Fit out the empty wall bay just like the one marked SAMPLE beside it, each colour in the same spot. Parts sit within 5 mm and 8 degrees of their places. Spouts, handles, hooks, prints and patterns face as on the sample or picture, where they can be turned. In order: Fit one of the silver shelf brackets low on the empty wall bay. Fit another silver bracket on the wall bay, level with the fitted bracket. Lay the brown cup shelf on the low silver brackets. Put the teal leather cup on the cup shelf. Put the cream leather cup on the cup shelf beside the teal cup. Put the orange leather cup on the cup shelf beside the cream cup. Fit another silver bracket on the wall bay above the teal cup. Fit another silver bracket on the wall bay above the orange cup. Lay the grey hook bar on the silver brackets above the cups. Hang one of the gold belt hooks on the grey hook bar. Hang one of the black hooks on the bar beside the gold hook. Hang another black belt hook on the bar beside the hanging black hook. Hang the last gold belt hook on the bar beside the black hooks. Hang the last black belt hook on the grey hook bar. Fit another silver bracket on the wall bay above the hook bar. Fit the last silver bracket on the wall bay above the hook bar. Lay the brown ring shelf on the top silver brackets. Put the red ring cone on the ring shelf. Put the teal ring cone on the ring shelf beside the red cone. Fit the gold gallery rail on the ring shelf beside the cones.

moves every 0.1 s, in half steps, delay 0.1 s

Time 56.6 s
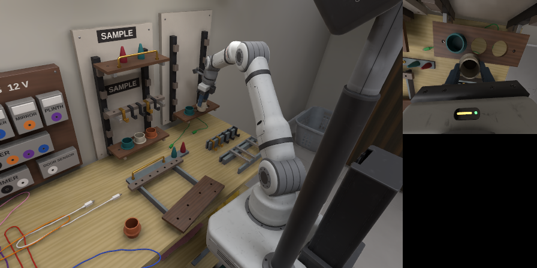C534 R513652554484598510552500585045e548566466

R482522538
R491516516
R497504505
R499500502
hold
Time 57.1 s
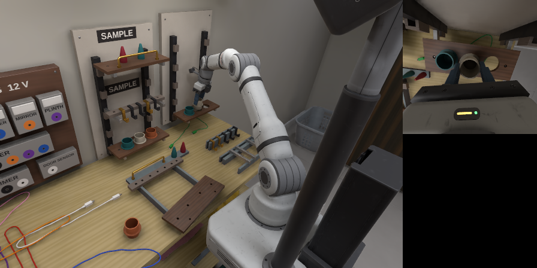C534 R509655561484598510553500585045e546572470

R500500500
hold
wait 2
R501506498
R501512498
R502516501
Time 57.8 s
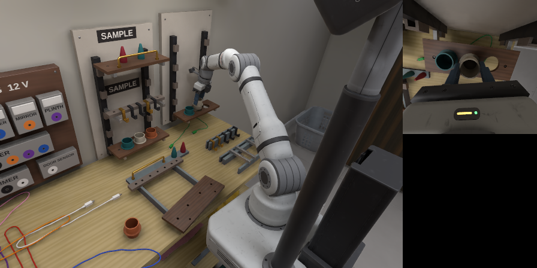C534 R509656561484598510553500585045e546573470

R502518501
R500520500
R500524500502502501500
R500524500
R500522500500500500500
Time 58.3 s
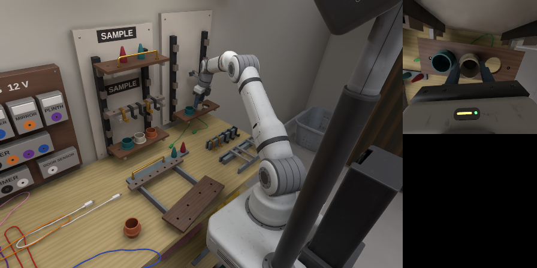C534 R509661561484598511553499585045e546574471

R500512500
R500504500
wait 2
R500500500500500500510
R500500500500500500507
hold
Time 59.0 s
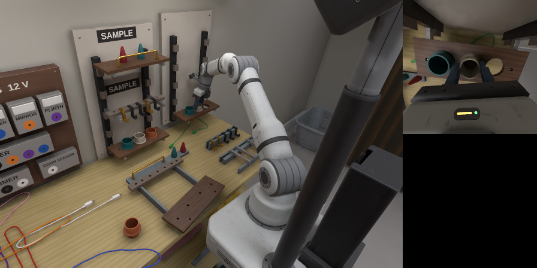C534 R510664561484598511553499585045e546575471

hold
hold
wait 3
R504480497
R506462494
R505454482
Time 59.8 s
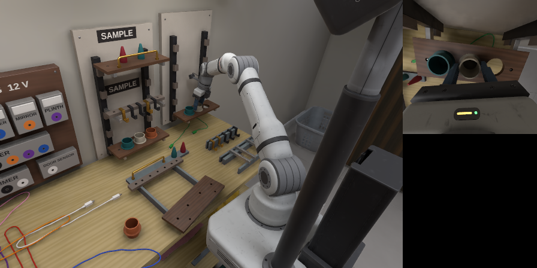C534 R510661561484598511553499585052e546573470

R498464465500502500514
R487482441
R477500417500502500500
R470510400498504499500
R467512392
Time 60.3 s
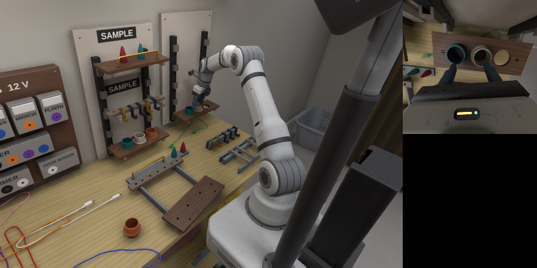C534 R507656547484598511554499584066e546560459

R467512389500504500500
R467512389500504500500
R467512392
R466512393498504499500
R467512392
